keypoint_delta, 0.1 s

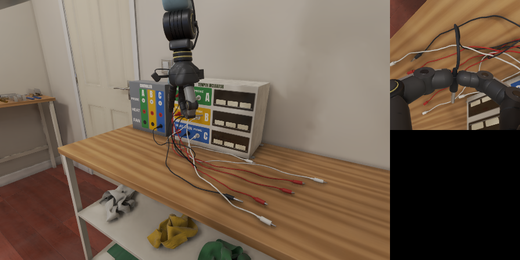R -20 175 618, 9 99 -7, -31 9 95, 4, tips 0 -15 156, 30 126 156, 0 12 158, -30 126 156. Camera 1222, 1 33 94, 100 -3 0

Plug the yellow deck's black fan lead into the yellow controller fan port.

R440500537504500504502500494t500519488i500500500m500470478r500500500
